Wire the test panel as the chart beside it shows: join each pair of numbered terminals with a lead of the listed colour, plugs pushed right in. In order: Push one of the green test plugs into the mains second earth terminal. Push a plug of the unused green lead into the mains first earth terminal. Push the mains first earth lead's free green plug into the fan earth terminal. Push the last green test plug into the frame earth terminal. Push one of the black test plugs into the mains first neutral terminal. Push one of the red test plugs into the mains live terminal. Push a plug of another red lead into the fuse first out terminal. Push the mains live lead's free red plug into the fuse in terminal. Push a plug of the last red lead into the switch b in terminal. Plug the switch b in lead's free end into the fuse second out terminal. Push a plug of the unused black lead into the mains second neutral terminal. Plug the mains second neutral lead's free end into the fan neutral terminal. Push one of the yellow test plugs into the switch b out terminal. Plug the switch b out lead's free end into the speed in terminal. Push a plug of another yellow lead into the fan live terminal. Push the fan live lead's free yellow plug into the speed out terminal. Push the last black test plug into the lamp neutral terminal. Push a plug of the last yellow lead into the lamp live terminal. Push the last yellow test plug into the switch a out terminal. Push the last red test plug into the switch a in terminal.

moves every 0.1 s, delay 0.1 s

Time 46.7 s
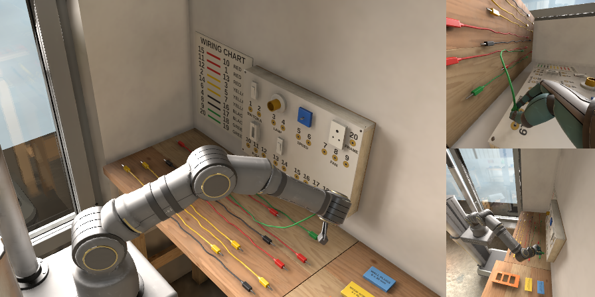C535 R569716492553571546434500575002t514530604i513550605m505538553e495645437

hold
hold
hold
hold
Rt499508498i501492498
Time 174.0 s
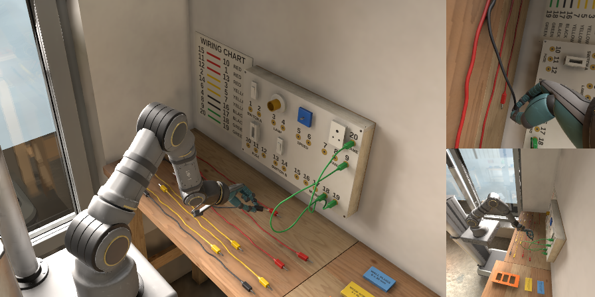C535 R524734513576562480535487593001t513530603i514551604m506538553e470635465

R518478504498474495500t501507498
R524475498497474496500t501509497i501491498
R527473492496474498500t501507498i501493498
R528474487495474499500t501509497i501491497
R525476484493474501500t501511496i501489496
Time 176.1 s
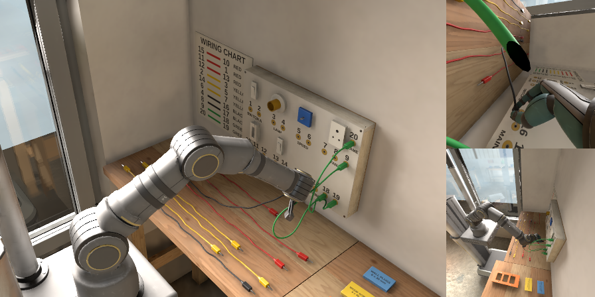C535 R551716512553571547434499575001t513531603i513551605m506538553e488637443

R501502500
R502501501
R503500502
R504500503
R504500503
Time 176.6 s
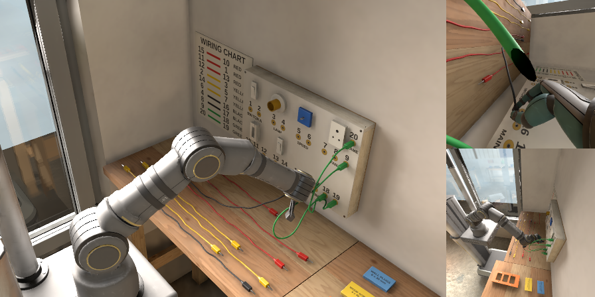C535 R552717513553571547434499575001t513531603i513551605m506538553e489638443

R504499503
R503499502
R503500502
hold
hold
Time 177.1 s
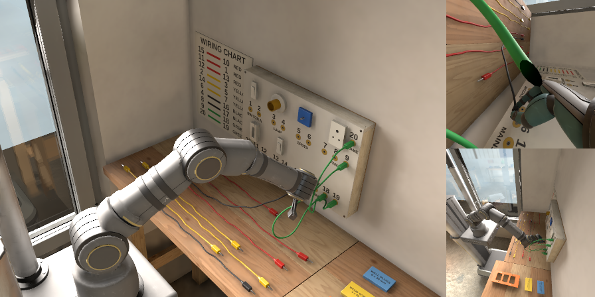C535 R554717514553571547434499575001t513531603i513551605m506538553e490639444

Rt500507498i501492498
Rt500509497i502490497
Rt500511496i502488496
R502499501499500500500t501518493i503481492
R503499502499501501500t502523489i504477488
R505499503498501502500t502524488i504475487
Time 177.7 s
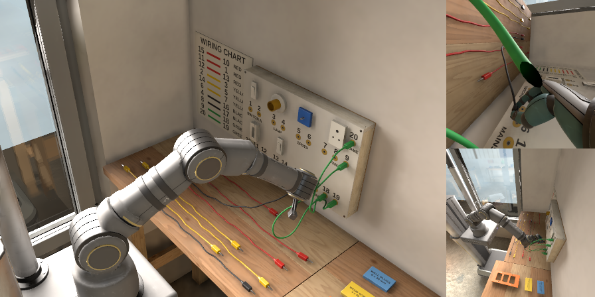C535 R554717514553571547434500575000t513531603i514550605m506538553e490639444

R507499504498501502500t502525488
R508499504
R508499505
R508499505
R510500506
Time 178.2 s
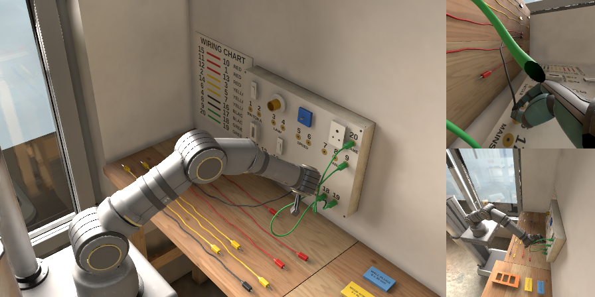C535 R556717515551573544435500576000t513532603i514550605m506538553e490641446

R511501506500501500500
R511501506
R509500505
hold
R509501504
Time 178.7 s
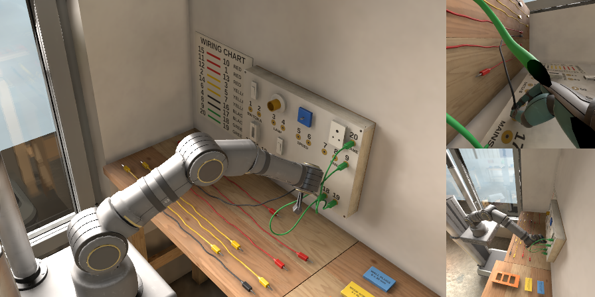C535 R557716517551574544435500576000t515532603i514550605m506538553e491643447

hold
hold
R503501502t501518492i503480491
R498501500500500500500t500506498i501493498
R498501500t500499500i501500500
Rt500499500i501502500
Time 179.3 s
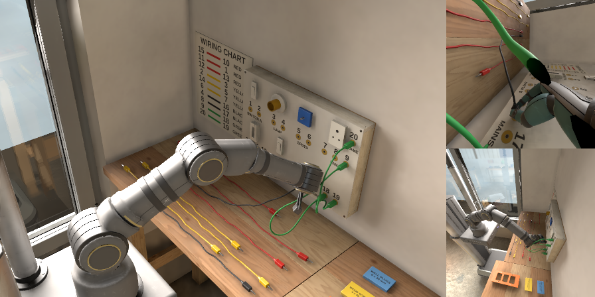C535 R557716516551574544435500576000t515531603i513550605m506538553e491643447

Rt500499500i500502500
R499499500t500499500i500502500
R496495496i500502500
R491488492500500501500i500501500e494485491
R485480485500501502500t501500499i500499500
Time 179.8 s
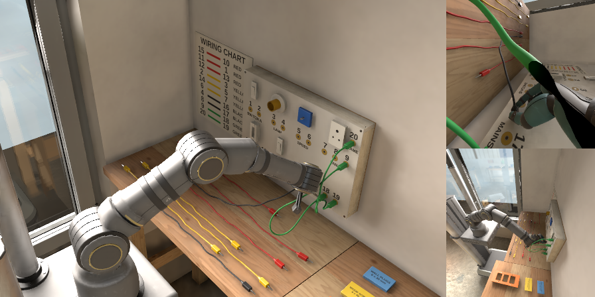C535 R556716516551574544435500576005t515528604i514553605m506538553e490641447

R478474481500503504500i500499500
R470472481499507510500t499497500i499500500m500499504
R465474487499511517500t498496501i499502500m500500505
R465482499498514521500m500500506
R468492512497515523500t498497501
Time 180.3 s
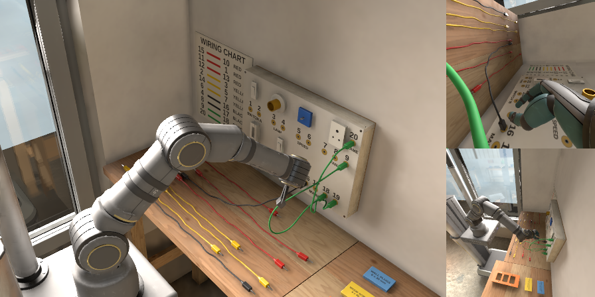C535 R545705509545580540442493581006t515526603i514553605m506537556e481628441

R471500522497516524500m500501503
R474505526498516524500m500500502
R476507528498517523500
R477509528498517523500m499500501
R478510528499518523500m499500501
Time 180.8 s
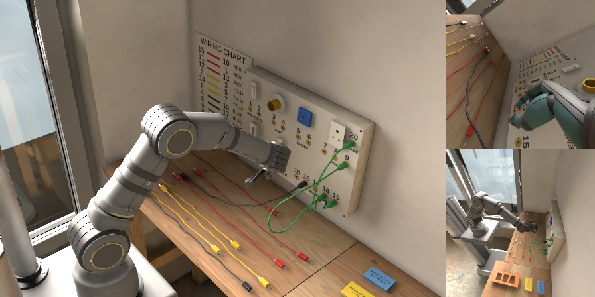C535 R530705518521594528470479593010t513524604i513555605m506537560e475625445

R479511526500518523500
R479512525501518522500m500500501
R479513524501518522500
R480514523501518522500
R480514522502518522500m500499501
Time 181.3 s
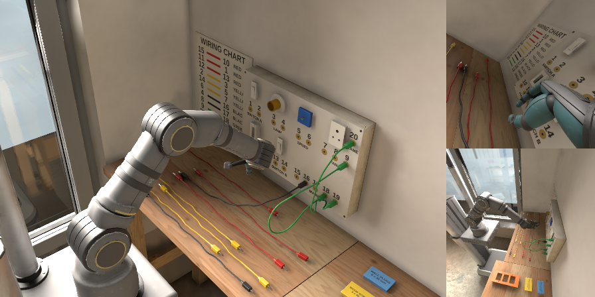C535 R519711531493596526508475596010t513523604i513555605m505537561e475628451

R480515522503518522500
R480515521504518522500
R480516521505517522500
R479517522505517522500
R478518522506517522500
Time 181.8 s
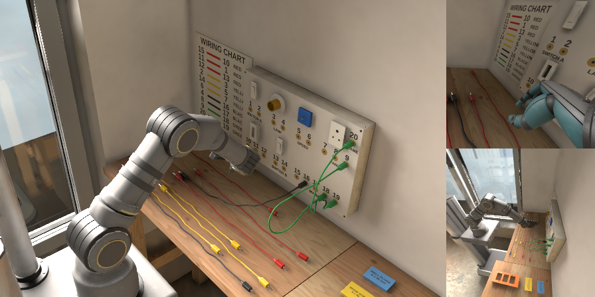C535 R509718542468587536543479588010t513523604i513555605m505536562e477632455

R478518523506517522500
R478521523506516522500
R478523523506515521500
R479527521506513518500
R482529518504510514500
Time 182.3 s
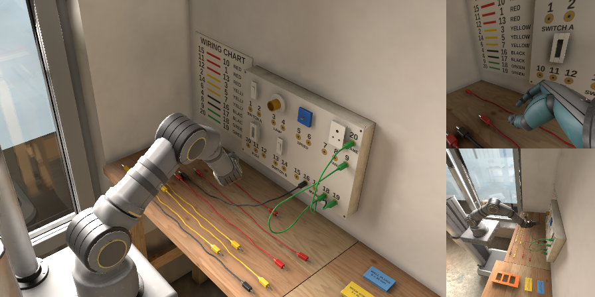C535 R498727553452568555570493571010t513523604i513555605m505536562e480641461

R487525514503506509500
R491519510
R496510505501501501500
R499504502500501500500
hold
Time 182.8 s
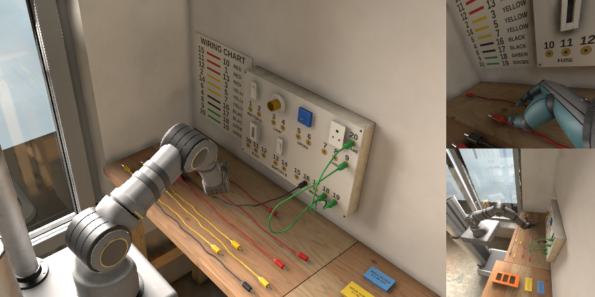C535 R492737560448559562577500564010t513523604i513555605m505536562e481651467

hold
hold
R495502504500501500500
R490506510500502500500
R485510516500504500500
R484513517500505500500
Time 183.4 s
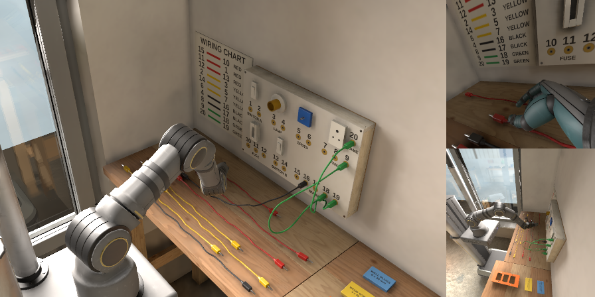C535 R490738562450559563578500562010t513523604i513555605m505536562e479651469

R485515516500505500500
R488516512
R493514508500502500500
R496511504
hold
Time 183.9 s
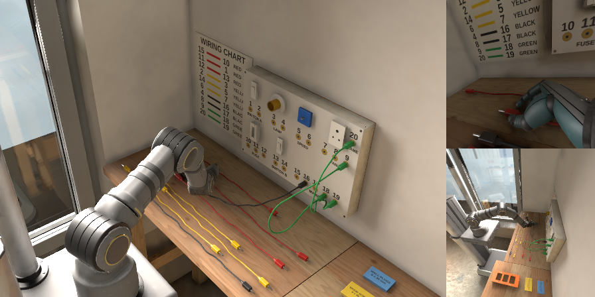C535 R484745569453559566582500558010t513523604i513555605m505536562e474658476

R500502500
Rt499500500i500501500
Rt499505499i500496499m500500499
Rt500510498i501492498m500500497
Rt500516495i502486496
Rt500517494i502485495m500500497
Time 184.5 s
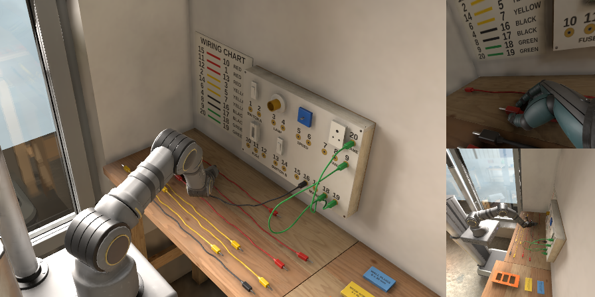C535 R483747570454559566582500557007t514525604i514554604m505536562e474659476

R501495499t499513496i501488496m500500497
R501488499500501500500t499506498i500494498
R504479496500505500500t499503499i500496499m500500497
R508472490501509500500t500504499
R514472483501515500500t501506499i501495499m500500497
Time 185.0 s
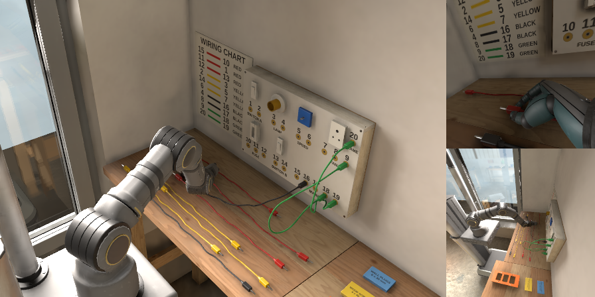C535 R484743569455559567583500556001t514529603i513550604m505536557e473656476

R521475475502520500500
R528481468502524499500t501508498i501492498
R532484464502526499500t501510496i502490496m500501498
R534486463502527499500t501512496i502488496
R534487463502527500500t501513495i502486495
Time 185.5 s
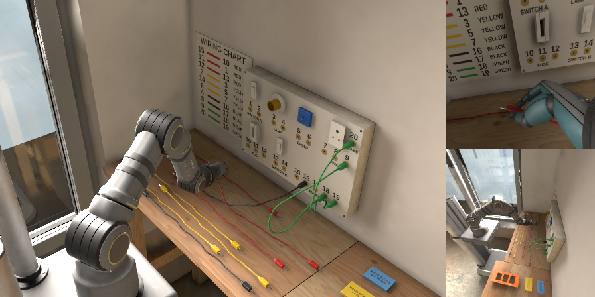C535 R495733558479557579596498527001t514530604i513550605m505537554e466642473

R534487464501528500500t501515494i502485494e486486496
R533486465501528501500t502516493i503484493
R533485466500528501500t501517493i503483493
R533484465500528502500
R533483464499528502500
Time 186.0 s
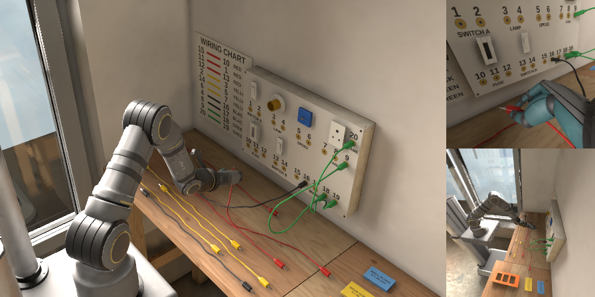C535 R511726541515556582598499483000t514531603i514549605m505537553e461635470

R532483463498527502500
R533482463498527502500
R535482463497527502500
R536485467497526502500
R538489475497524502500
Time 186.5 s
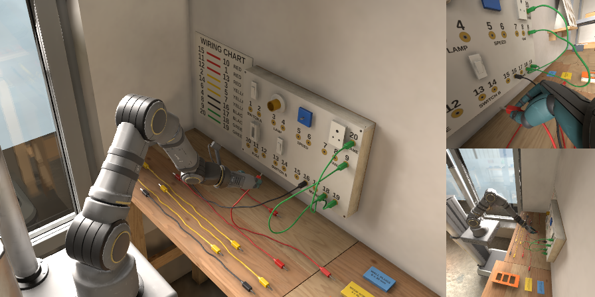C535 R527718523547558567582501442000t514530603i513549605m505537553e459630466

R537496488498519502500t502514495i503485494
R534501501498513501500t501508498i502491497
R526504509499507500500t501506499i501493498
R518503511
R511501508t501510497i501491497
